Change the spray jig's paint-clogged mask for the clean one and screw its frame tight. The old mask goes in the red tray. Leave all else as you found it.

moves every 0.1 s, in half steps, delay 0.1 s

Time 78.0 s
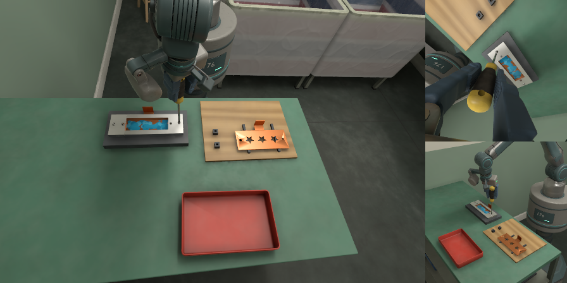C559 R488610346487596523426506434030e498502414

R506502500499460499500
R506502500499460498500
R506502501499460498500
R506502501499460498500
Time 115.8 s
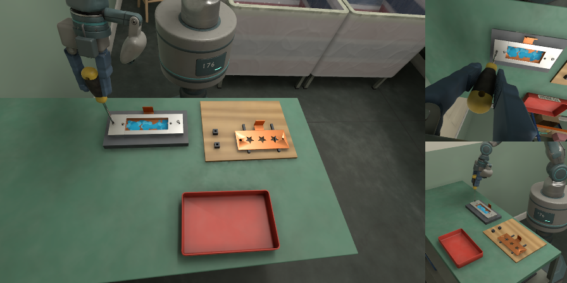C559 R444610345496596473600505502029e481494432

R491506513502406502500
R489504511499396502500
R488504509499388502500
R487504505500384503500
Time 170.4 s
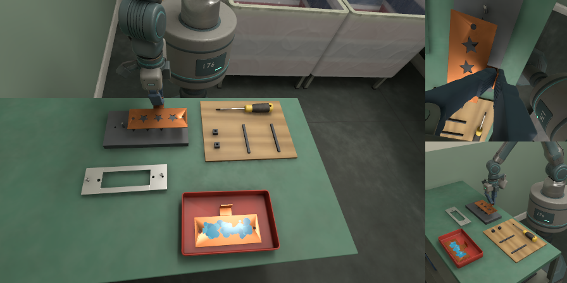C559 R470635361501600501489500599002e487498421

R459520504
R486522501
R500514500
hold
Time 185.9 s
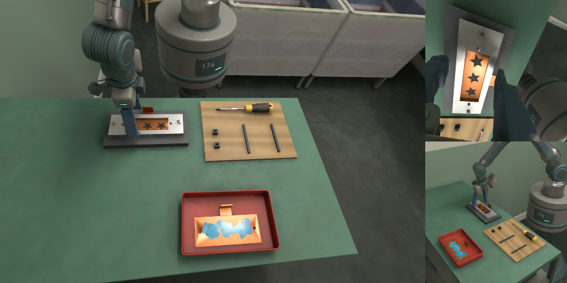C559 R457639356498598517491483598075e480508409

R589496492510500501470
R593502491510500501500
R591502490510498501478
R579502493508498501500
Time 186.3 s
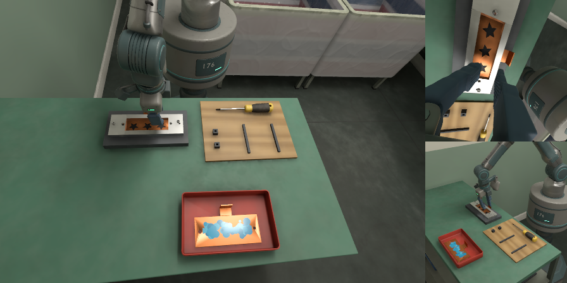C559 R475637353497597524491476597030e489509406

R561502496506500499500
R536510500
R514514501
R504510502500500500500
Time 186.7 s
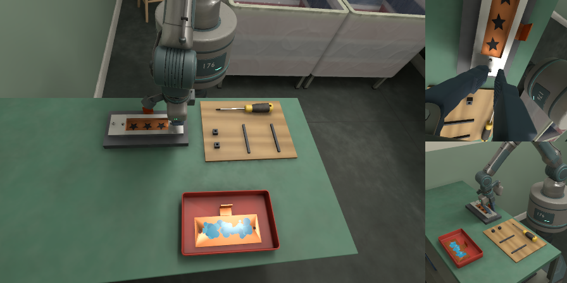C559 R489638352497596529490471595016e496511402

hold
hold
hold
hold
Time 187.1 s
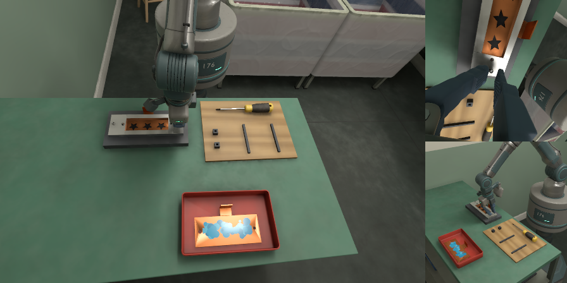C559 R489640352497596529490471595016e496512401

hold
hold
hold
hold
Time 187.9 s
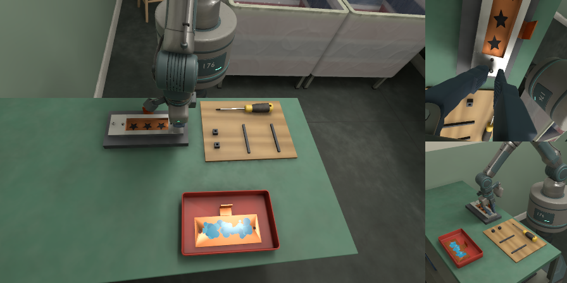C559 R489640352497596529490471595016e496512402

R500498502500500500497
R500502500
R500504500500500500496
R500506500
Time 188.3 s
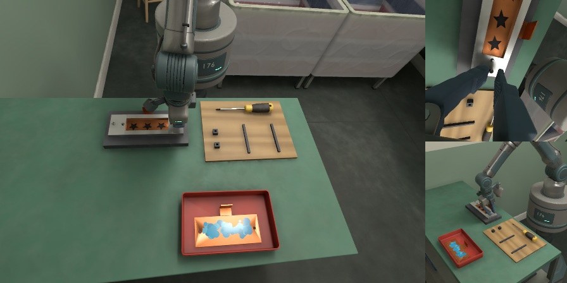C559 R489640352497596529490471595015e496513401

R500506502
R500506502
R500504502
R500504502
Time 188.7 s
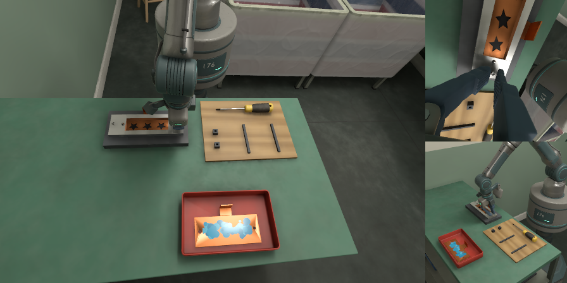C559 R489642351497596529490470595012e496514400

R502504502
R502504504
R502504504
R500504502
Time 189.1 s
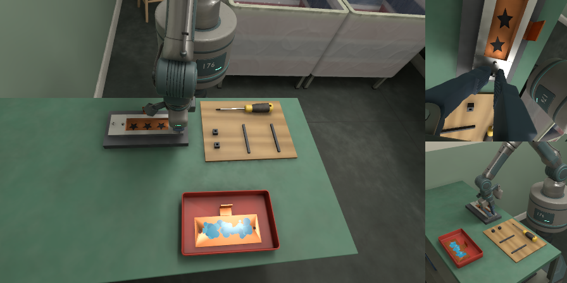C559 R489644351497596529490471595012e496514399

R500504502
R500498502
hold
hold
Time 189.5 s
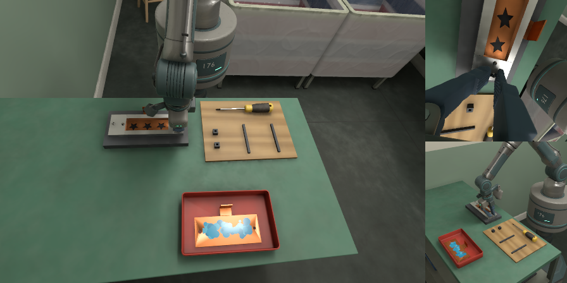C559 R489644351497596529490471595012e495515399

hold
hold
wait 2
R502498500
R502498498500500500494
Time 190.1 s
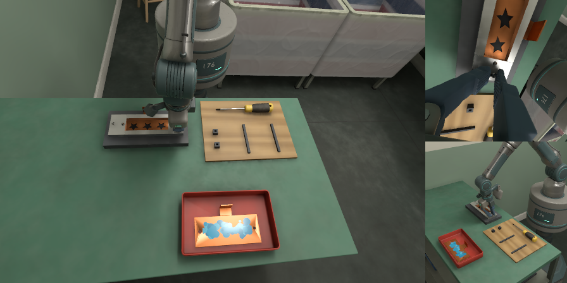C559 R489644351497596529490471595012e495515399

hold
hold
hold
hold
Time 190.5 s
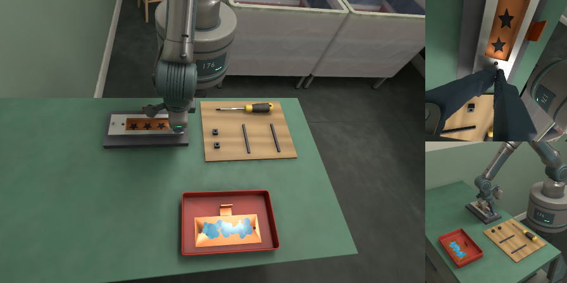C559 R489644351497595530490470595002e496515399

hold
hold
hold
hold
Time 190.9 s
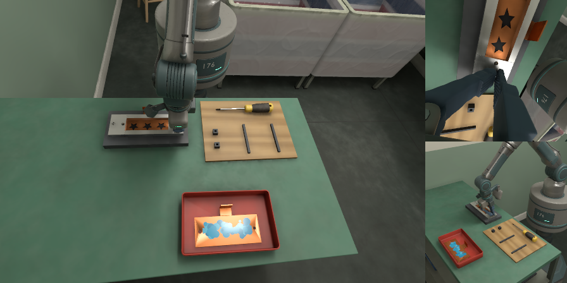C559 R489644351497596529490470595002e496515399

hold
hold
hold
hold
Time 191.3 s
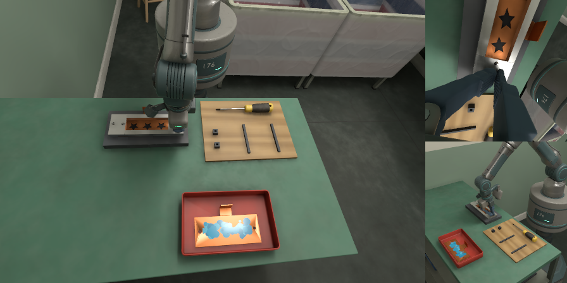C559 R489644351497596529490470595002e496515399

R500484504
R500470504
R498468502495494510500
R496476502492486521505
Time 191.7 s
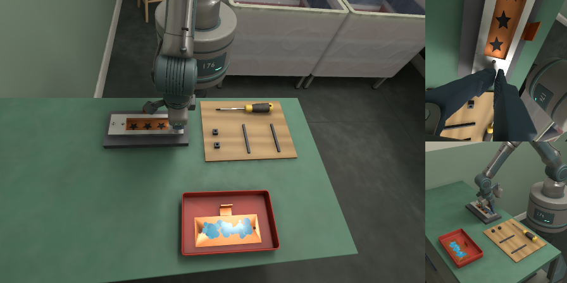C559 R489641351496596529490471595002e496513400

R494486501490482531500
R490490501488480537506
R490492498485478538500
R492492498483476539500
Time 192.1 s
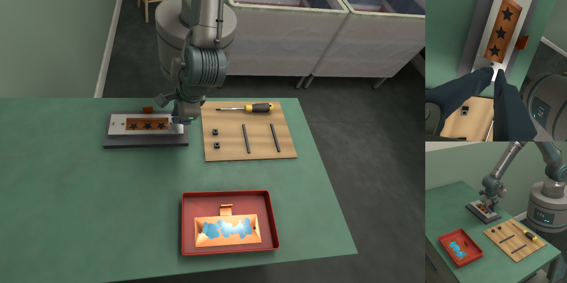C559 R487638351470594519483475595007e502510404

R492492500482478539500
R492490500481478536504
R492490497481476536500
R494490498480478535500
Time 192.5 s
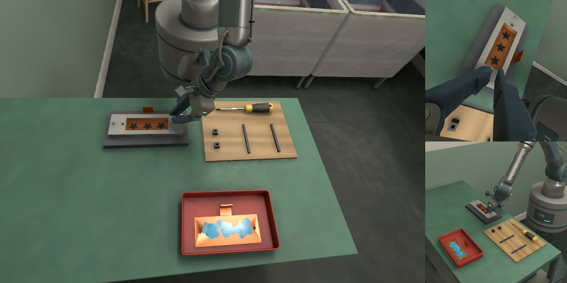C559 R485637350444583499473483595011e511508407

R495488496478478534500
R495488496476478535504
R495488497475478534500
R497488498475476532500
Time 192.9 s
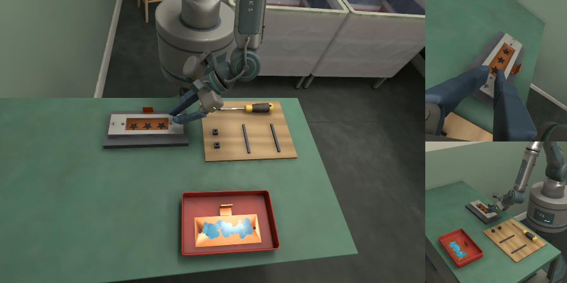C559 R484635349427564477461489592015e518509407

R497486498474476531500
R498488496473478530504
R498488496472478529500
R500488497473478530500
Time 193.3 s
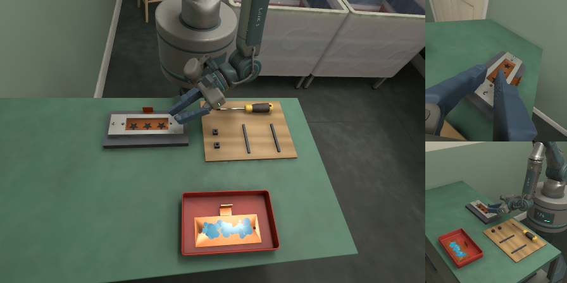C559 R484633348421540453448496585019e525515403

R500496500477482523500
R500506500483488514500
R500514500491494508500
R499518502
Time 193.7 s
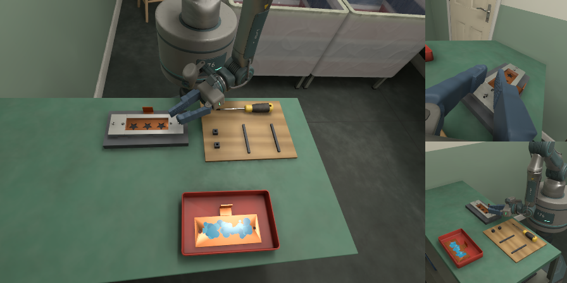C559 R484633348423520440438500579019e530525396

R499510502
hold
R500498503
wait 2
R502502501497500503500
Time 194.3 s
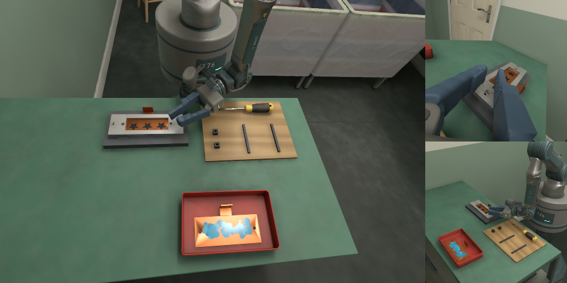C559 R484636348423520439438500579019e531529393

R503504500496502505497
R504506501496502505500
R504504501497500503500
R502506501
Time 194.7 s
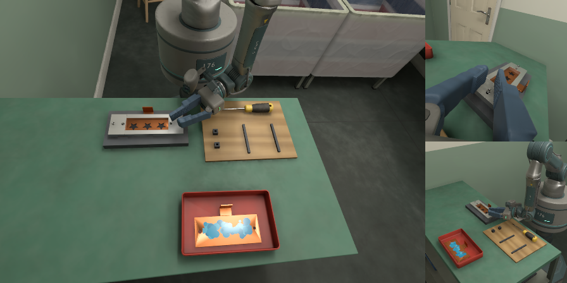C559 R484637347422516440439500579016e533532392

R499506502
R499506502
R500506503
R500506503
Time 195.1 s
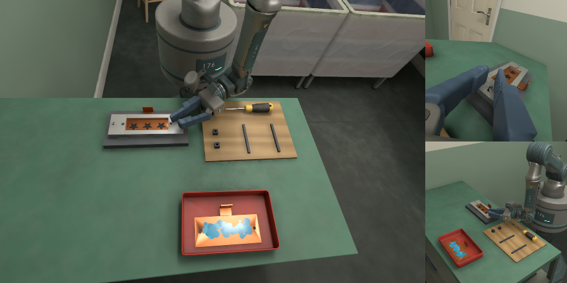C559 R485639347422516439439500579016e534534390

R500504503
R499504502
R499504502
hold
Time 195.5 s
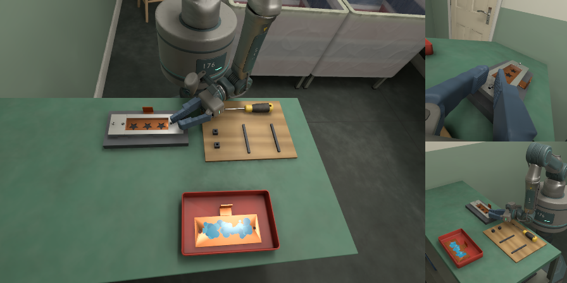C559 R485640347422516439439500579016e534536390

R500498503
hold
hold
hold
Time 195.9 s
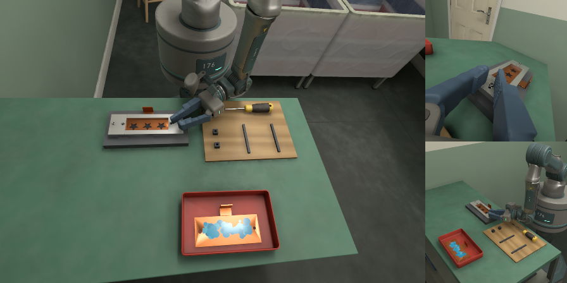C559 R485641347422516439439500579016e534536390

hold
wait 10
R500498500
R501496498500500500490
hold
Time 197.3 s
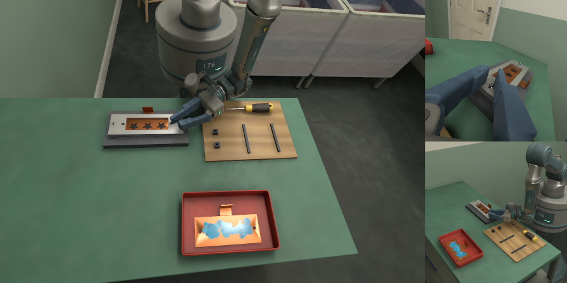C559 R485641347422516439439500579016e534536390

hold
R502498501
hold
R502498501500500500497
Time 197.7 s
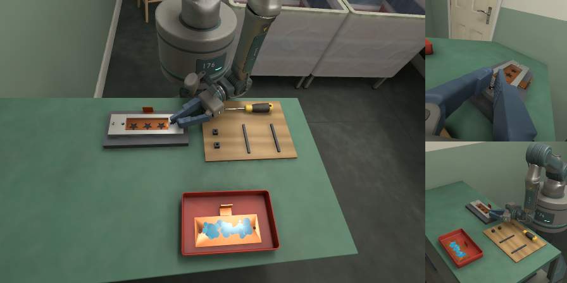C559 R485640347422516439439500579008e534536390

R502498501500500500504
hold
hold
hold
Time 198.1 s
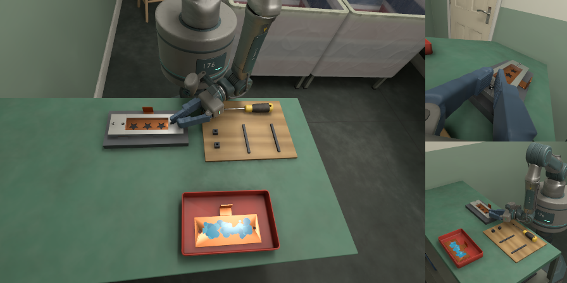C559 R485640347422516440439499579008e534536390

hold
R503496503
R502494501
R502492501
R502488501
R502486501
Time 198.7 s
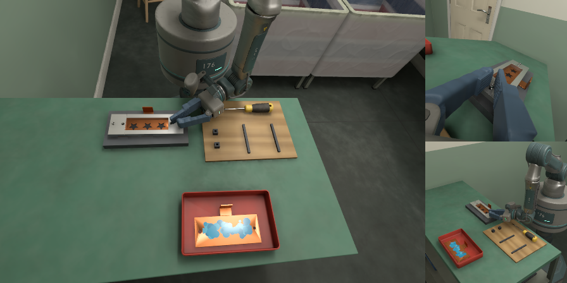C559 R485640347422516440439499579008e534535390

R500498503
hold
R501508506503500500490
R500506507503500500497
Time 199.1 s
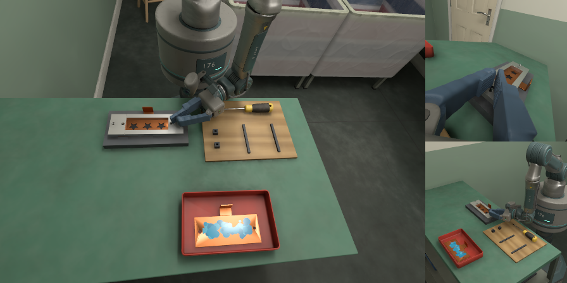C559 R485639346422515439439501579002e534535390

hold
R497506508
R496508509503502500506
hold
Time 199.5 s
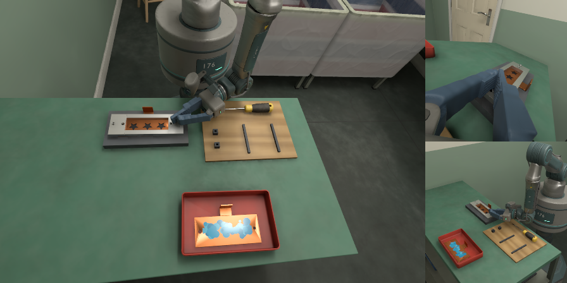C559 R485639347422515439439501579000e534534390

R499508502502500501514
R499504502
R497500500
R497494500
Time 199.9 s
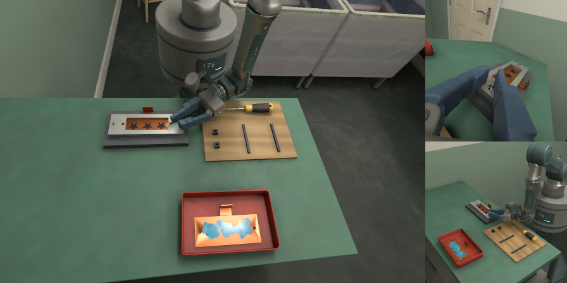C559 R485640347422516440439500579015e534535390

R497492503
hold
hold
hold
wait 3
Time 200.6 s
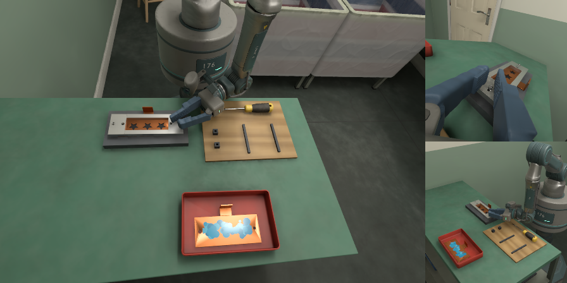C559 R484639347422516440439500579015e534534390

hold
R500494503499496502500
R502492501497490503500
R503492500496486505500
R503496500493484505500
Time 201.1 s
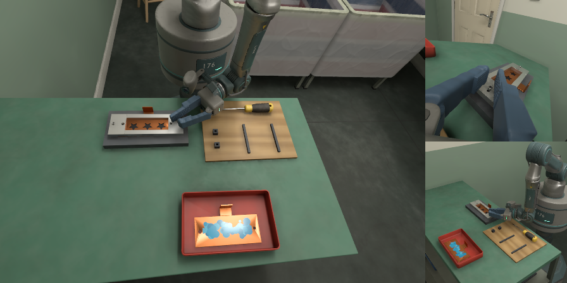C559 R485638347424514436435500576015e533535390

R503498500494484506500
R504498501494484506500
R504496502494484505500
R503496500494486505500
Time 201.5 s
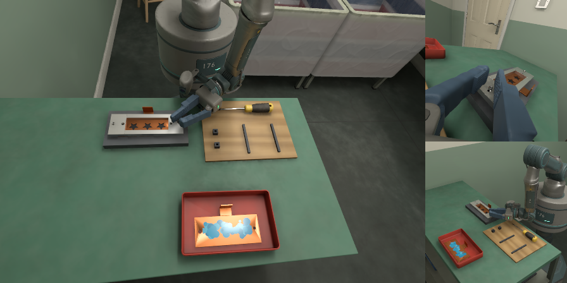C559 R486638347432508427427500568015e532538388

hold
hold
hold
hold
R500500503
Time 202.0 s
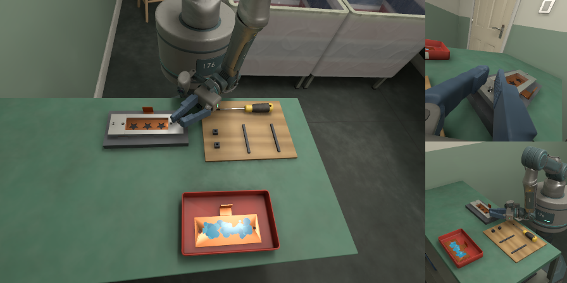C559 R486638346436505424424500564015e531541386

R500504503
R501506502
R501504502
R501502502
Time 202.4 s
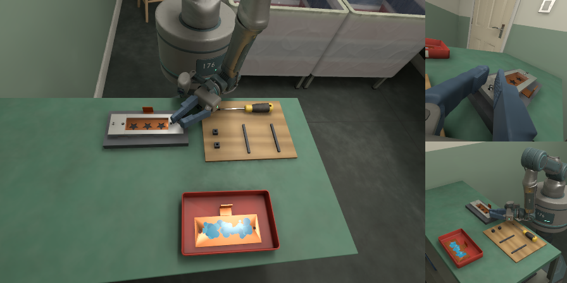C559 R486639347436505424424500565015e531542385

R501496502
hold
hold
hold
hold
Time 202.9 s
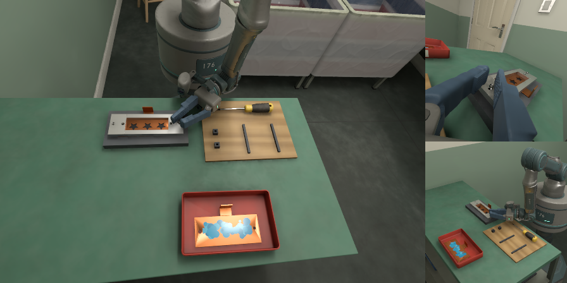C559 R486639347436505424424500565015e531542385

hold
hold
hold
hold
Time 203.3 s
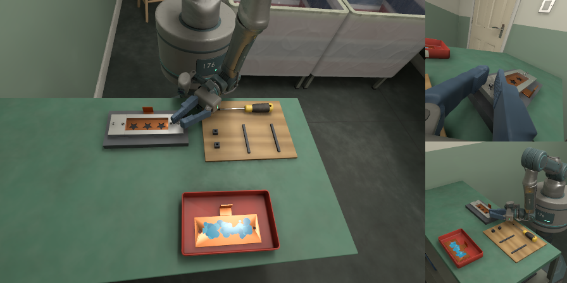C559 R486639346436505424424500565015e531542385

hold
hold
hold
hold
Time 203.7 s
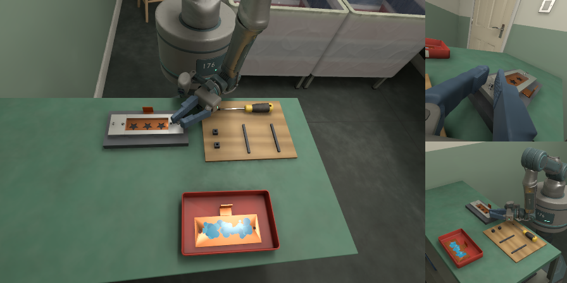C559 R486639346436505424424500564015e531542385

hold
hold
R500490503
R498484504
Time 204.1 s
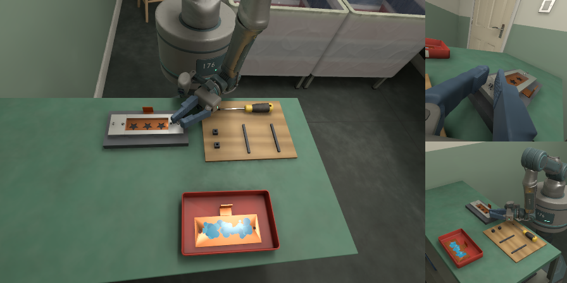C559 R486639347436505424424500564015e531542385

R498478504
R498478501
R498484501
hold
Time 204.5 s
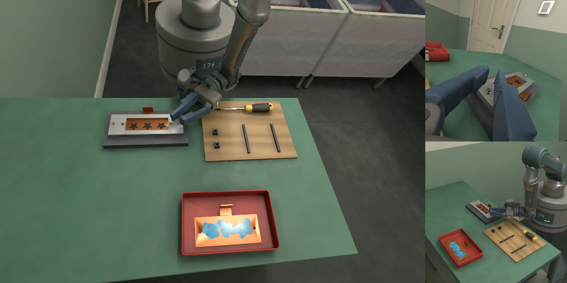C559 R485635347436505424424500564015e530538387

hold
hold
hold
hold
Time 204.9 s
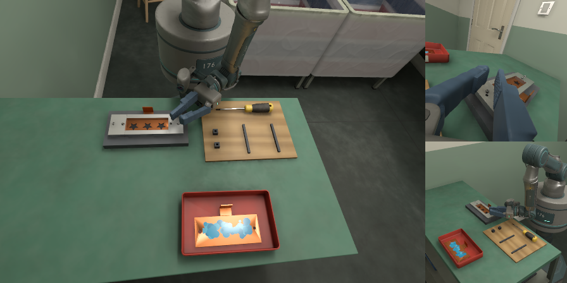C559 R485635347436505424424500564015e530537387

hold
hold
hold
hold
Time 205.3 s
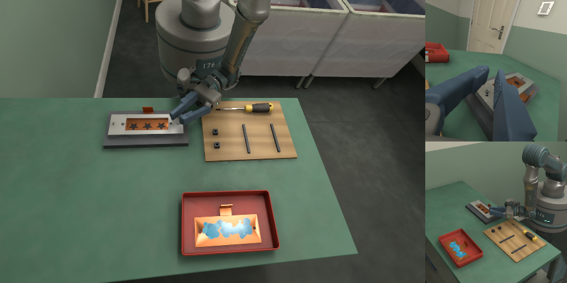C559 R485635347436505424424500564015e530537387

hold
hold
hold
hold
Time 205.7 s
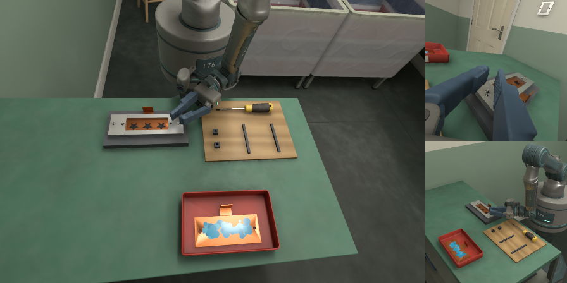C559 R485635347436505424424500564015e530537387

hold
hold
hold
hold
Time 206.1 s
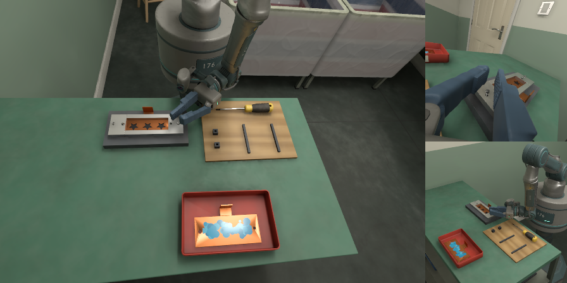C559 R485635347436505424424500564015e530537387

hold
hold
hold
hold
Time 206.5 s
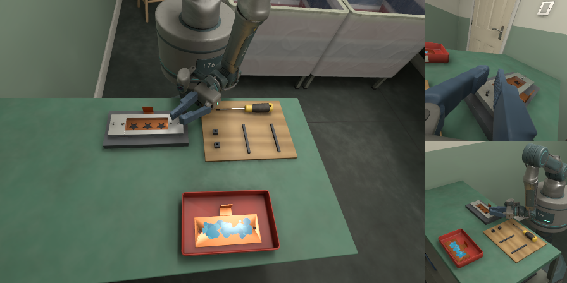C559 R485635347436505424424500564015e530537387

hold
hold
hold
hold
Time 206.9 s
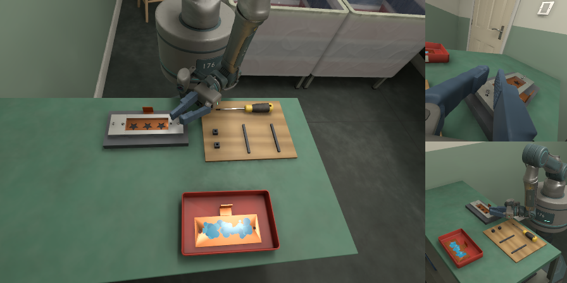C559 R485635347436505424424500564015e530537387

hold
hold
hold
hold
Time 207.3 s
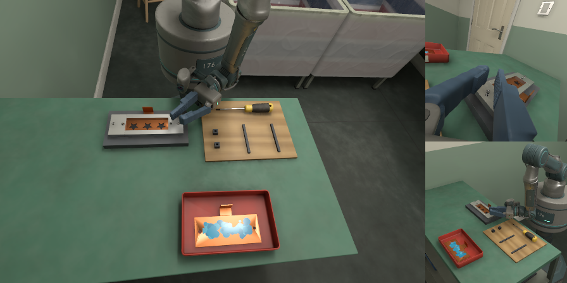C559 R485635347436505424424500564015e530537387

hold
hold
hold
hold
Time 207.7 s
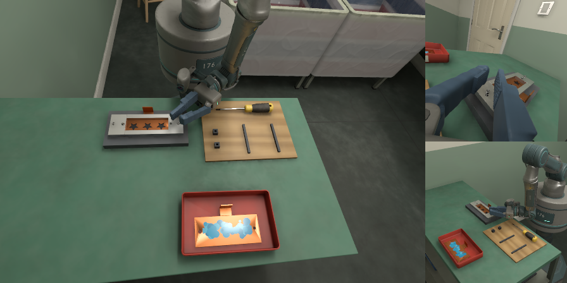C559 R485635347436505424424500564015e530537387

hold
hold
hold
hold
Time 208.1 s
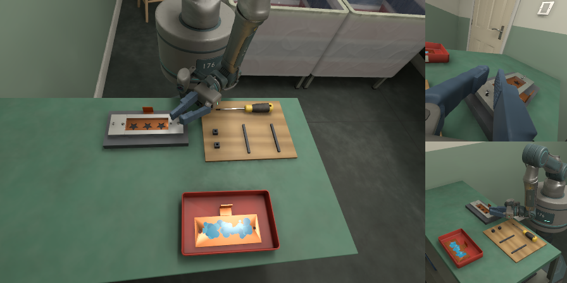C559 R485635347436505424424500564015e530537387

R500500500500494500500
R500504497500486500500
R500506497500482500500
R501506497500482500500
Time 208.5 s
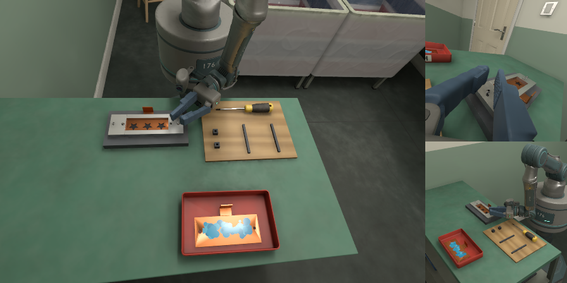C559 R485635346439505421421500561015e528538386

R501506497499484498500
R499504498500488500500
R500500500500492500500
hold
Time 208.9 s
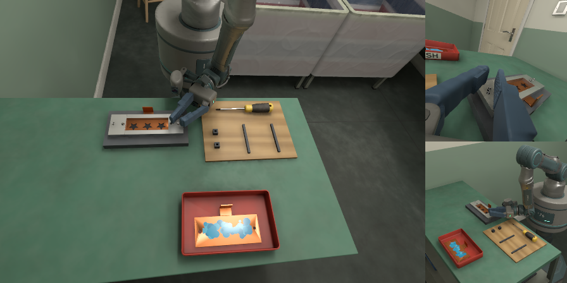C559 R485637345449505414414500551015e523541383

R501498502
hold
hold
hold
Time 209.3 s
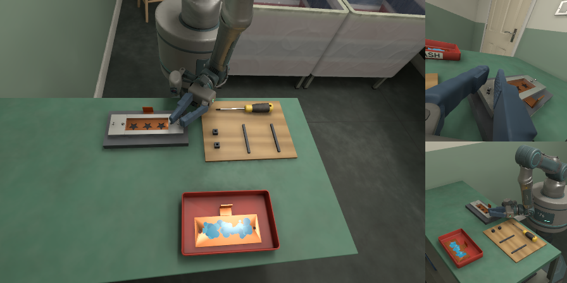C559 R485637345450505413413500550015e522541383

hold
hold
hold
hold
